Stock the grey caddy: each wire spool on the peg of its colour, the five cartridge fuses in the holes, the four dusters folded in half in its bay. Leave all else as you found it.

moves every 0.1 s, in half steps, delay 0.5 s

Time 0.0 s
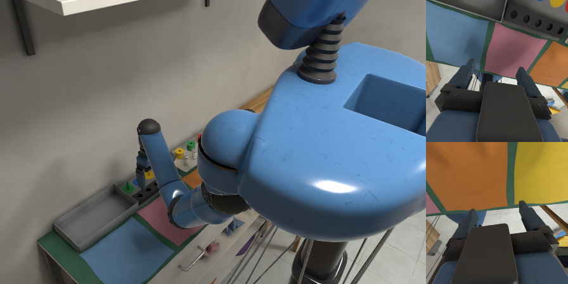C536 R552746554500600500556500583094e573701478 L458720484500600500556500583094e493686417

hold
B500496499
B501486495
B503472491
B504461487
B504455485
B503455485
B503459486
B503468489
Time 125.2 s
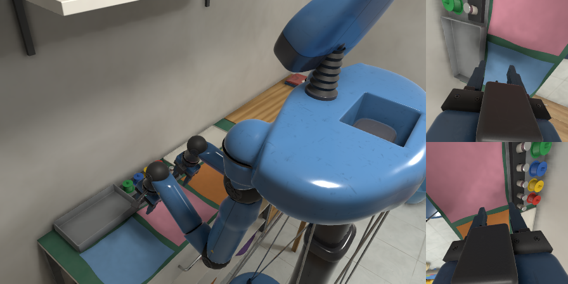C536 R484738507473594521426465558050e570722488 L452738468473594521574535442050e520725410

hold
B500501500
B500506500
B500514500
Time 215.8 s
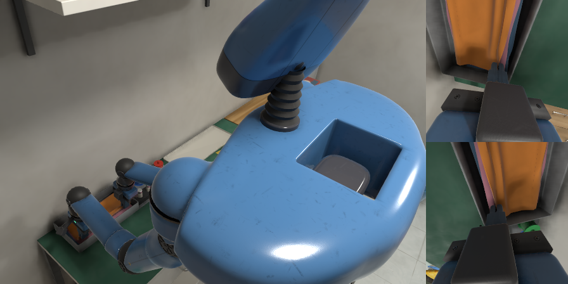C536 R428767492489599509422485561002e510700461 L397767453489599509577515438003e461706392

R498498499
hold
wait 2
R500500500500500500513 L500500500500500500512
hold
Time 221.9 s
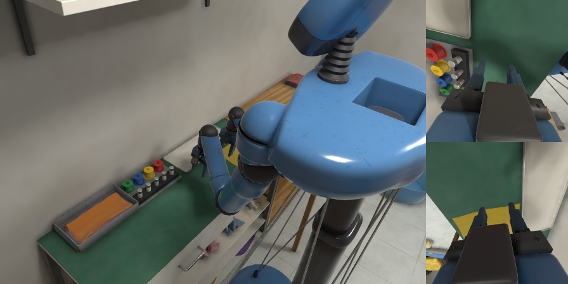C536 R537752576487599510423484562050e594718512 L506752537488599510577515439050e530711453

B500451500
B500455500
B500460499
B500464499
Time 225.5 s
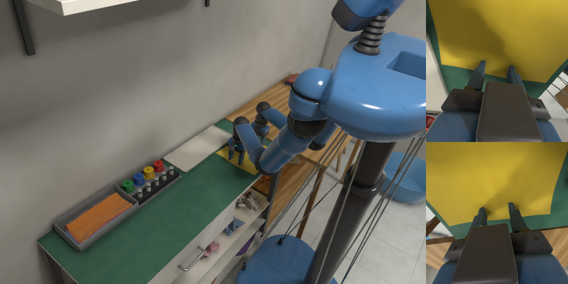C536 R582774621500600500422500562050e636719562 L550774582499600500578501438050e571710505

hold
R500506500500500500490 L500506500500500500490
R500506500500500500490 L500506500500500500490
R499506502498500499490 L500506500500500500490
R499506502498500499490 L500506500500500500490
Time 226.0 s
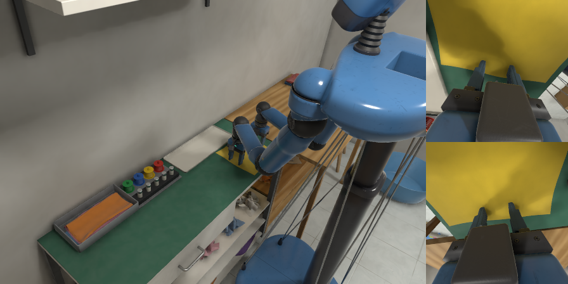C536 R582774621500600500422500562049e636719562 L550774582500600500578500438042e571710505

R500506500500500500490 L498506499500500500490
R502506501500500500490 L498506499500500500490
R502506501500500500490 L498506499500500500490
R500506500500500500493 L498506499500500500490
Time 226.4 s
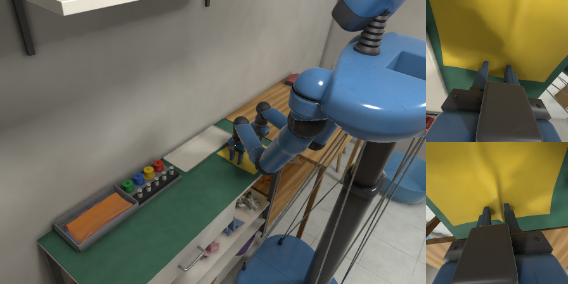C536 R582774621500600500422500562031e636719563 L550774582500600500578500438032e571710505

R500506500500500500494 L498506499500500500490
R502506501498500499495 L498506499500500500490
L500506500500500500490
hold
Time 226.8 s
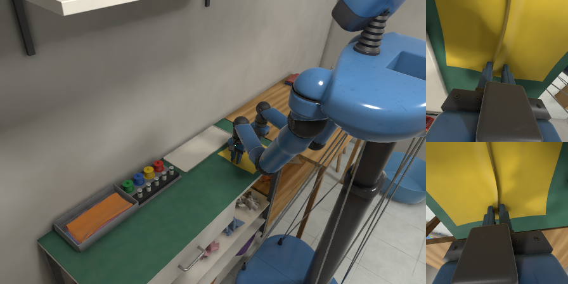C536 R582774621500600500422500562013e636719562 L550774582500600500578500438022e571710505

hold
L498506499500500500492
L498506499500500500493
L498506499498500499495
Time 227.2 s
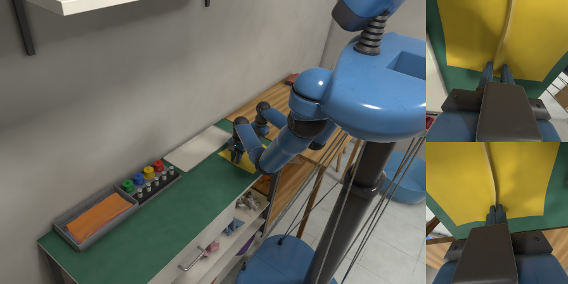C536 R582774621500600500422500562004e636719562 L550774582500600500578500438022e571710505

hold
L498506499500500500500
hold
hold
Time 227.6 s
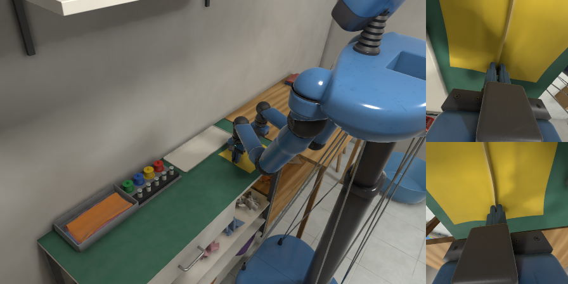C536 R582774621500600500422500562002e636719563 L550774583500600500578500438005e571710505

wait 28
R502498499 L498496499
R502488499 L498486499
R500474500 L500474500
R500466500 L501466498
R500462500 L501464498
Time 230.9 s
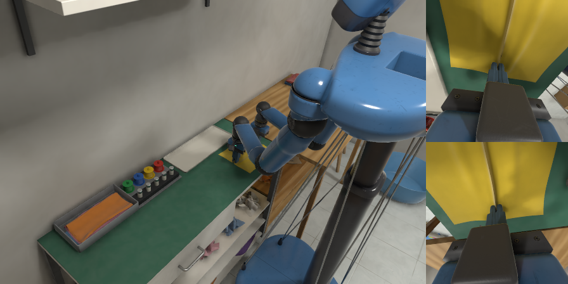C536 R582774621500600500422500562002e636719563 L550774583500600500578500438003e571710506

R500462500 L501464498
R499462502501500502500 L500464500501500502500
R498464501503500503500 L498464501503500505500
R496462501505500505500 L494462500505500505500
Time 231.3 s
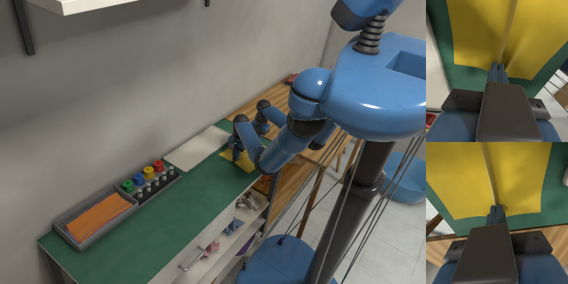C536 R582771621500600500422500562002e636719562 L550770583500600500578500438003e571711505

R492460500506500508500 L492458500506500508500
R490458499508500510500 L490458499508500510500
R490460499510500511500 L490460499507500512500
R489460501510500511500 L487460501507500512500
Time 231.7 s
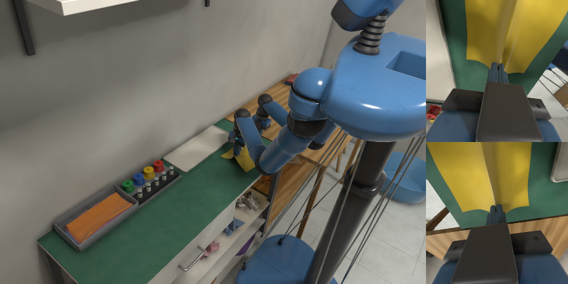C536 R582762621499600501422499562002e636719563 L550762583499600501578502438003e571711505

R485462500508500510500 L486462498508500510500
R479462492508500510500 L481462493508500510500
R472462487510500511500 L473460485508500510500
R460460477509500513500 L463460476510500511500
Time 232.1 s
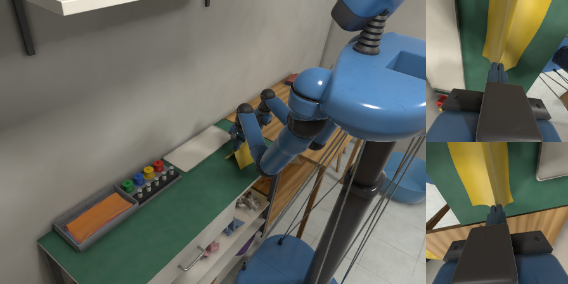C536 R580753621492600506422490562002e636719562 L548753583492599506578510438003e572711503

R450458468509500513500 L453460467509500513500
R444460463510500511500 L446462461507500512500
R440466462508500510500 L443466458508500510500
R442474462506500510500 L443474458506500508500
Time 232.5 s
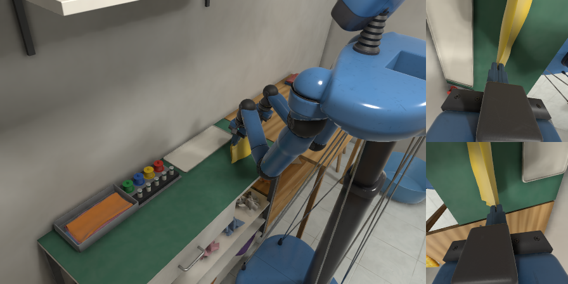C536 R576744620484598513423480561002e637719561 L544744582484598512577520439003e572712501

R444478463504500507500 L444480461504500507500
R444484463504500507500 L444484463504500507500
R442490462505500505500 L444490463504500507500
R438492461503500505500 L440494460
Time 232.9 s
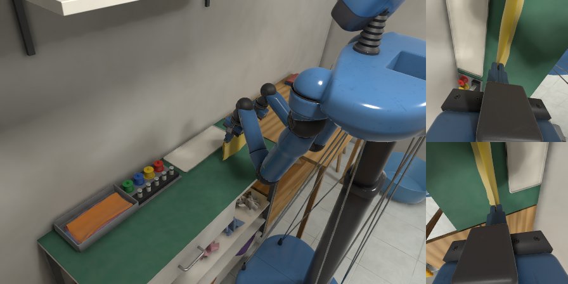C536 R565736613476595520425469559002e635719560 L534736574476595519574531441003e571715496

R436492460503500505500 L436492459503498505500
R436494460 L436494460
R438494461503498503500 L438494461501500504500
R443496464503498505500 L441494466501500504500
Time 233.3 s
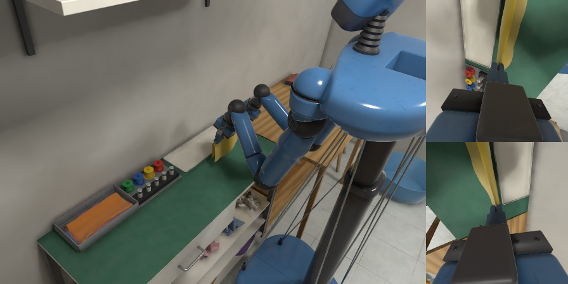C536 R552732605471593523427463558002e630718559 L521731566471593523573537442003e569716490

R450496468 L448496470501500502500
R461496475 L461498475501500502500
R474498483501500502500 L474498483
R487498493 L486498490
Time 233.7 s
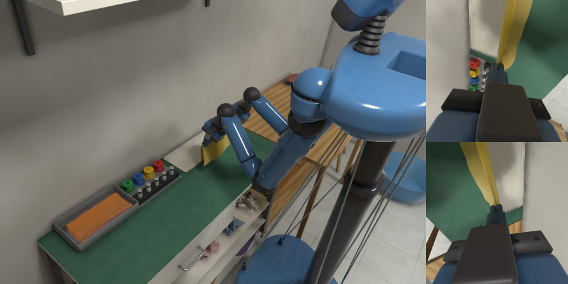C536 R536730595469591525428460557002e620716558 L505730556468591525572541443003e565717486

hold
hold
hold
R500500500
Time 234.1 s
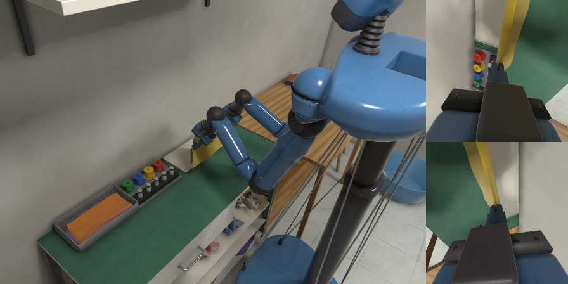C536 R528730590467591526429458556002e616714557 L497730551467591526571542443003e563717485

B500501500
B500505500
B500511500
B500517500
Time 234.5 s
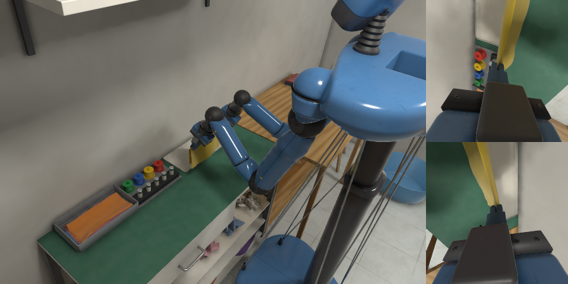C536 R527729589466591526429457556002e615714557 L496729550467591526571542443003e563716485

B500523500
B500529500
B500535500
B500540500
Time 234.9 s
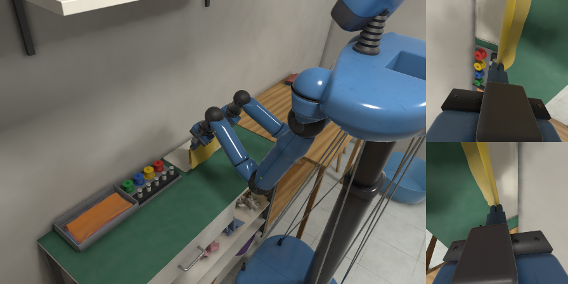C536 R526729588466591526429457556002e614714556 L495729549466591526571542443003e562716484

B500544500
B500548500
B500552500
B500555500
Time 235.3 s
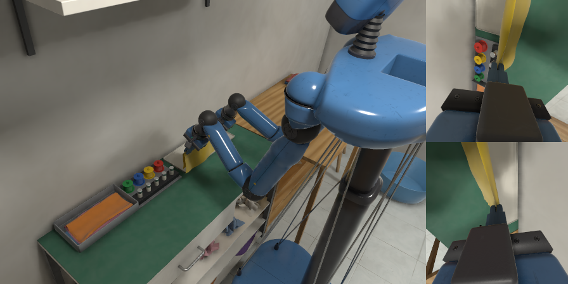C536 R519729580466591526429457556002e608714549 L488729540467591526571542443003e556716476

B500558500
B500560500
B500562500
B500562500
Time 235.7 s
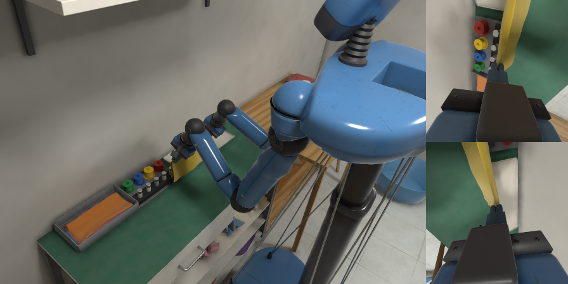C536 R504729561466591526429457556002e592714529 L473729522467591526571542443003e540716457

B500562501
B500562501
B500561500
B500559500
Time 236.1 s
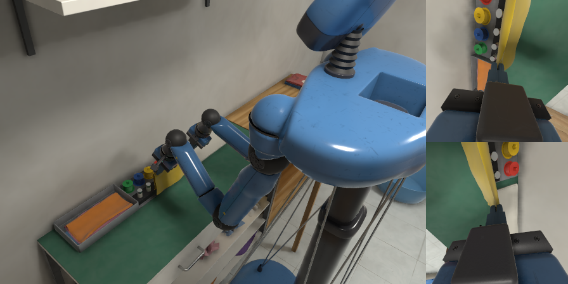C536 R488729540466591526429457556002e576714508 L457729501467591526571542443003e524716436

B500557500
B500553500
B500549500
L501498502 B500546500
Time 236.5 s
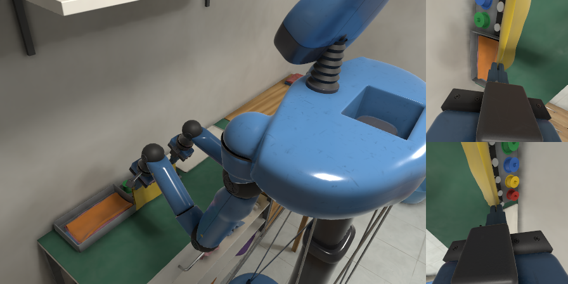C536 R472729521467591526429457556002e563714492 L441729482467591526571542444003e511716419

B500542500
B500536500
B500531500
B500525500
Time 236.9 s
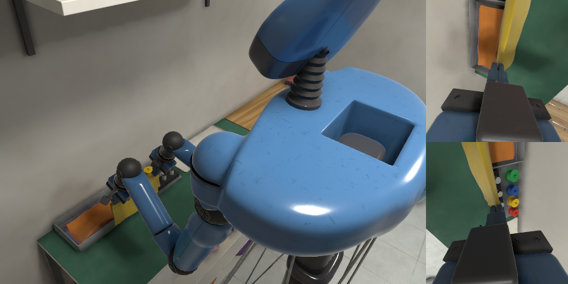C536 R457729502467591526429457556002e547714472 L426729462467591526571542444003e495716400

B500520500
B500513500
B500507500
hold
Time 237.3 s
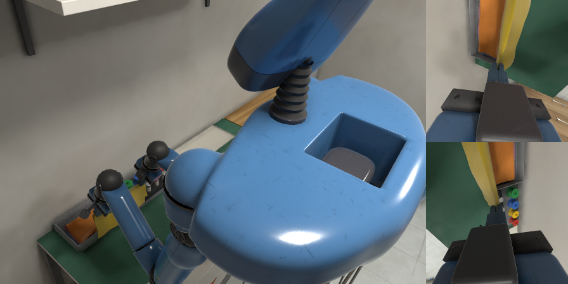C536 R446729488467591526429457556002e536714458 L415729449467591526571542444003e483716385

hold
hold
hold
hold
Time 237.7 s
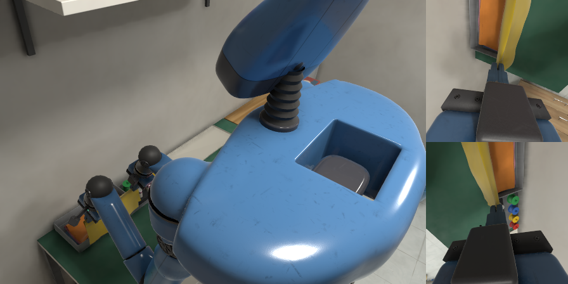C536 R441729482467591526429457556002e530714450 L410729442467591526571542444003e477716378

R489496503 L489496503
R479492511501500502500 L479494511501500502500
R471492517503500503500 L471494517503500503500
R466492520503500503500 L466492520503500503500
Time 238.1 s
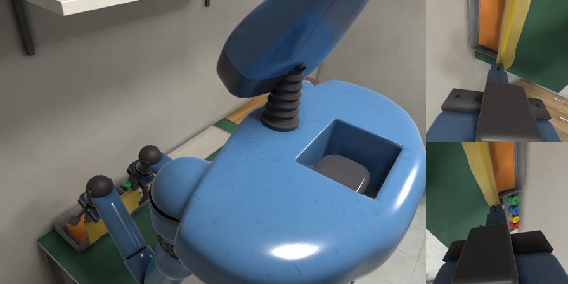C536 R441729482466591526429457556002e530714450 L411729443467591526571542444003e477716378

R461492523503500505500 L461492523503500505500
R458492526503500505500 L459492524503500505500
R458494526503500505500 L458494526503500505500
R459496529503500505500 L457496528503500505500
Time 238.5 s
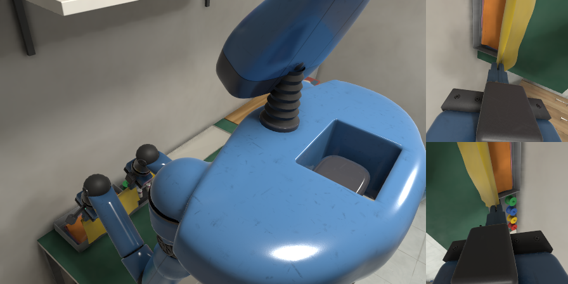C536 R438728484466590527429456556002e528713451 L407729444466590527571543444003e476716379

R459498531505500505500 L459498531505500505500
R458500533505500505500 L458500533505500505500
R458504534505500505500 L456504534505500505500
R455508536504500507500 L456508534504500507500
